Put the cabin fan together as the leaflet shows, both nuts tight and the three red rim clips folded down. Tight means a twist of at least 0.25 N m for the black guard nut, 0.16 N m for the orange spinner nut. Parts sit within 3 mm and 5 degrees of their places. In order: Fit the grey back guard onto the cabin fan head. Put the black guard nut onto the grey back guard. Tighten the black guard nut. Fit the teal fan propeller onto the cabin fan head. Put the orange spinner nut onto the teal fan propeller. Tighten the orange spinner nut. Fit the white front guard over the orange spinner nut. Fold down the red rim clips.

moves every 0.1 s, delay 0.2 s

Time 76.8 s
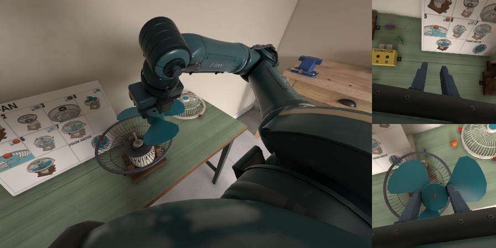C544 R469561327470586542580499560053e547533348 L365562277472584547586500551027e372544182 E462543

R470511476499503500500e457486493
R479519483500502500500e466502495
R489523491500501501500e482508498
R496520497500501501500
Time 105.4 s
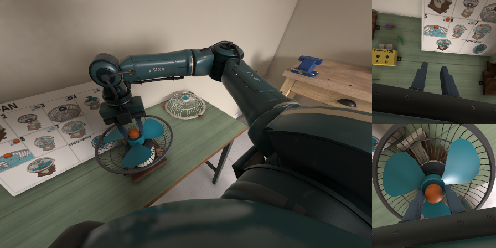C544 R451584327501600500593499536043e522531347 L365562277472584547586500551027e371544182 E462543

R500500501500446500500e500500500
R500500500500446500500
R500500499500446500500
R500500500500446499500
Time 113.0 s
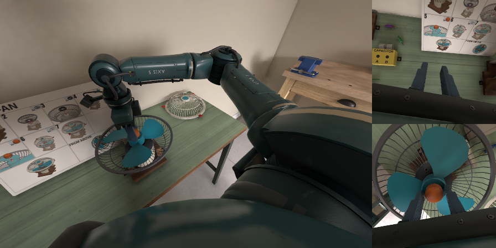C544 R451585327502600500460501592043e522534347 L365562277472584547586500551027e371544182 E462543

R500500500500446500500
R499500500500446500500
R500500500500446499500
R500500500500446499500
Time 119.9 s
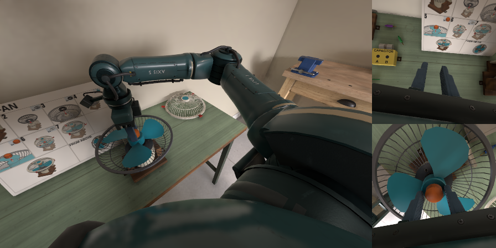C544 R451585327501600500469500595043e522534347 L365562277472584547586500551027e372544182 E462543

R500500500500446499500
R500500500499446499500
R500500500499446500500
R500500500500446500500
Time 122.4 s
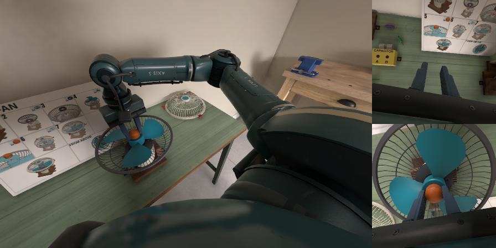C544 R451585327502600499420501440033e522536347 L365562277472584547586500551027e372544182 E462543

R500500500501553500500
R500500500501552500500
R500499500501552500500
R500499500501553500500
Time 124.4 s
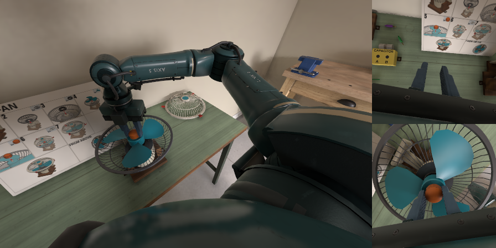C544 R451585327501600499599499488033e523530347 L365562277472584547586500551027e372544182 E462543

R500499499500521500500
R500499500
hold
hold
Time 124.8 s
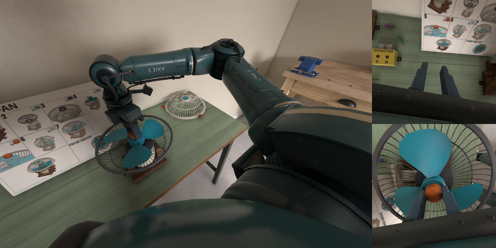C544 R451585327501600500578499438033e523529347 L365562277472584547586500551027e372544182 E462543

R500499500500501500514
hold
hold
hold
hold
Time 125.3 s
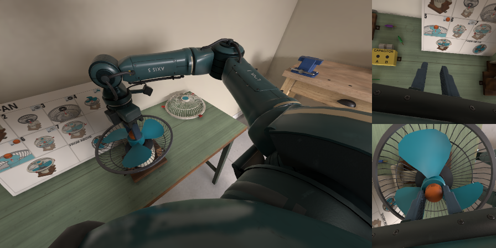C544 R451585327501600500577499437041e522529347 L365562277472584547586500551027e372544182 E462543

hold
R501494500501499500500
R501483501502496501500
R503475507503492502506
R507472517505490502500
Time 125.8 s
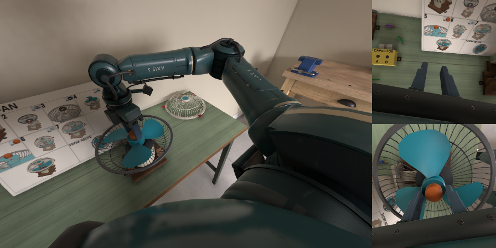C544 R451584327501600500578499437046e522529347 L365562277472584547586500551027e372544181 E462543

R512478529506488502509
R517490541506487502500
R521501547507487502504
R522506549507486502500
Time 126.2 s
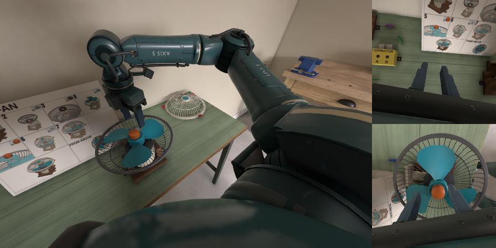C544 R453574332498600506584505447056e528524347 L365562277472584547586500551027e372544182 E462543

R521507548508486502503
R521508548508487501500e529506499
R521507548508487501504e526505498
R521506548508486501500e525505497
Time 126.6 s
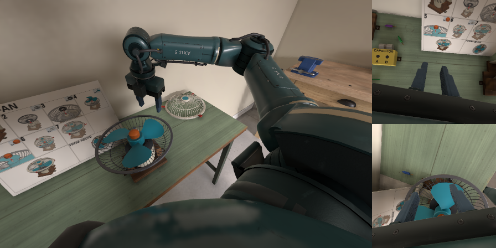C544 R462574352493599514593512466063e542528348 L365562277472584547586500551027e372544182 E462543

R521507548509486500504
R521506548509487500500
R521507548509487500503
R521507548509487499500
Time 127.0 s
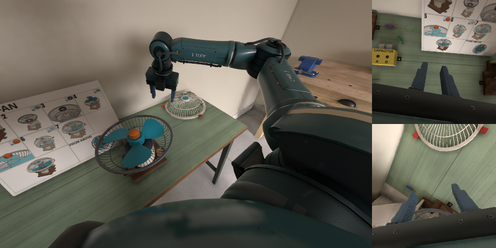C544 R472578375487596525598516490071e553530347 L365562277472584547586500551027e371544182 E462543

R521506548509487499500
R521506548509488499500
R521507548510488499500
R521507548510488498500
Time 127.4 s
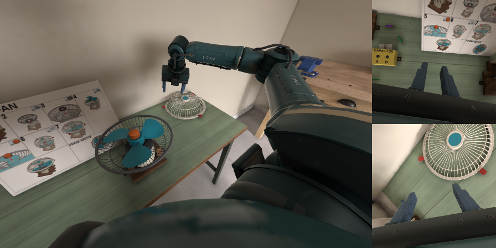C544 R481581396482592534598515511074e559533345 L365562277472584547586500551027e372544182 E462543

R520507547510488498500
R519510545510488498500e498505501
R515515540509489498500e494504502
R509520531508491498500e493509503
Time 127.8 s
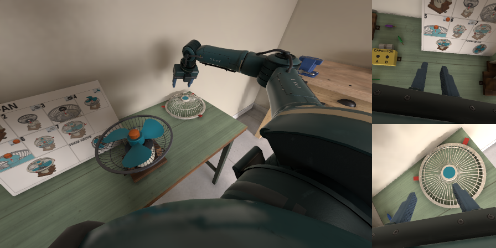C544 R491584416477587543595510531074e561536345 L365562277472584547586500551027e372544182 E462543

R503523521507492498500e493512502
R499522511506494498500e496509501
R498516505504496499500
R497507501
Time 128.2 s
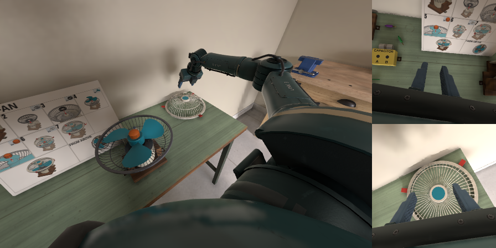C544 R496591429474583549590503543074e558540346 L365562277472584547586500551027e372544182 E462543

hold
hold
hold
hold
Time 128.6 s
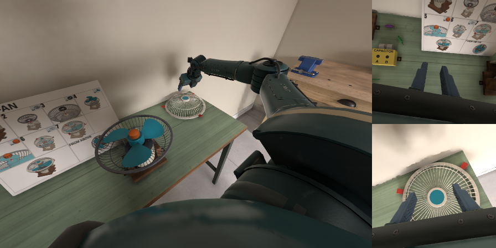C544 R495596432472581551588500548074e558541346 L365562277472584547586500551027e371544182 E462543

hold
R500501500
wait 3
R500509500
R499519500
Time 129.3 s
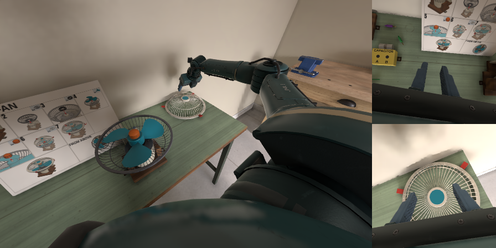C544 R495596431472581551588500548074e558541346 L365562277472584547586500551027e371544182 E462543

R499526501500500499500
R499528501
R500525500
R500520500
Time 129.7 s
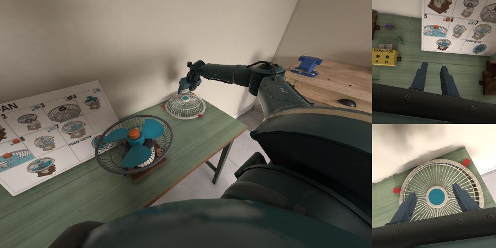C544 R495603432473582551588500548074e556544346 L365562277472584547586500551027e371544182 E462543

R500514500
R500509500
R500505500
hold
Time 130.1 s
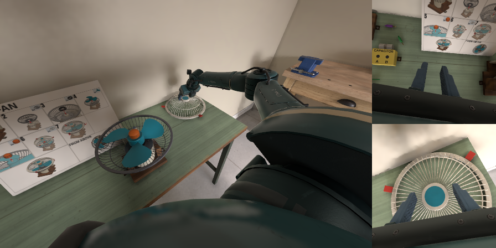C544 R495612432473582551588499548074e554548346 L365562277472584547586500551027e371544182 E462543

hold
R500499500500500500467
hold
R500500500
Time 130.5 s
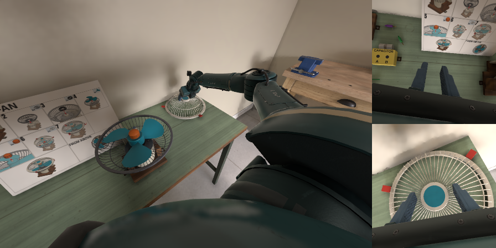C544 R495614432473582551588499548074e554548346 L365562277472584547586500551027e372544182 E462543

hold
hold
hold
R500499500
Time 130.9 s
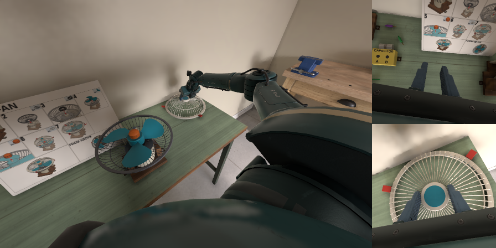C544 R495613432473582551588499548055e554548346 L365562277472584547586500551027e372544182 E462543

R501495499
R501489498
R502481497
R503476496
R504471492
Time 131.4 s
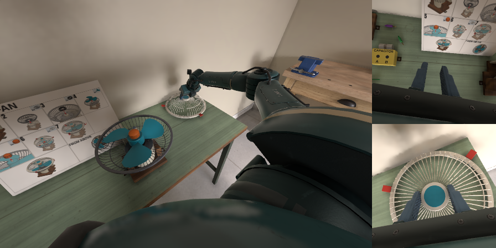C544 R495611431473582551588499548054e555547346 L365562277472584547586500551027e371544182 E462543

R505469487
R505472483
R504478482
R503484484
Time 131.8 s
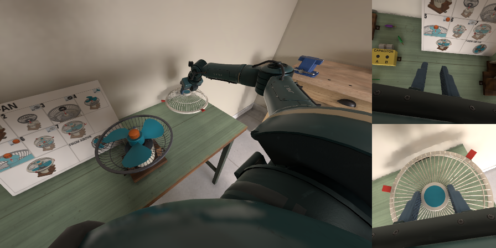C544 R497598427473582551588499548054e561543345 L365562277472584547586500551027e371544182 E462543

R503489487
R502494492
hold
hold
